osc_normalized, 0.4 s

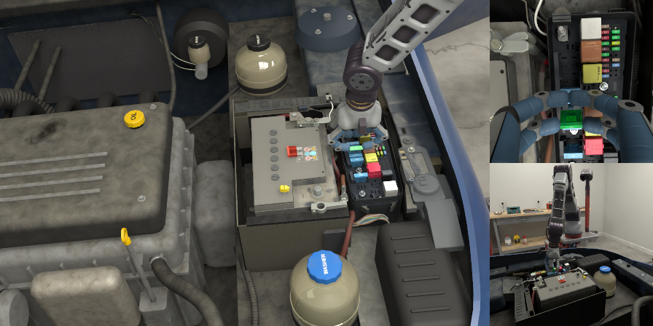R 725 -359 -5, 1 -18 -98, -100 2 -1, 0, tips 18 -9 130, 18 4 130, -18 21 130, -18 -21 130. Camera 923 535 889, 5 -70 -72, -99 4 -11

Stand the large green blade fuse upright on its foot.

[-0.001, -0.074, 0.008, 0.000, 0.000, 0.000, 1.00, 0.000, 0.000, 0.000, 0.000, 0.000, 0.000, 0.000, 0.000, 0.000, 0.000, 0.000, 0.000]
